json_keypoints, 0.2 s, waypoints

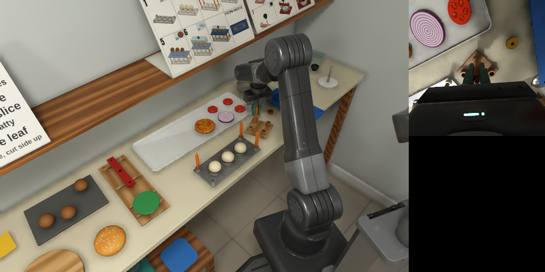R 605 -86 65, -1 0 -100, 1 -100 0, 12. Base. Camera -302 415 935, 69 -19 -70, -32 -95 -5
{"arm": {"points": [605.9, -85.4, 185.1, 605.1, -69.9, 65.1, 605.3, -101.8, 65.2]}, "base": [0.0, 0.0, 0.000]}

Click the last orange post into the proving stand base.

{"arm": {"points": [605.3, -85.2, 200.7, 604.6, -75.6, 80.7, 604.7, -95.6, 80.8]}, "base": [-0.1, 0.0, 0.000]}
